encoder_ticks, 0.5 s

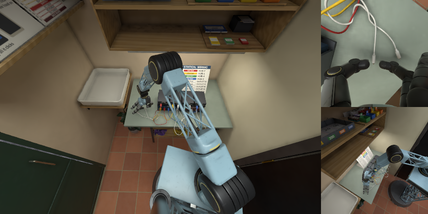R joints -43 63 5 86 -3 31 -80, 560 547 46, -4 4 -100, -61 79 5, 23, tips 0 -25 158, 30 124 158, 0 22 160, -30 124 157. Torso joints 700. Base. Camera 8 224 999, 53 16 -83, 28 -96 0
1560,2760,2107,3029,2017,2403,1140,23,0,-25,158,30,124,158,0,22,160,-30,124,157,700,0,0,2048

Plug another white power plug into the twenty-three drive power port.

1560,2776,2107,3016,2015,2399,1141,23,0,-25,158,30,125,157,0,22,160,-30,125,157,700,0,0,2048
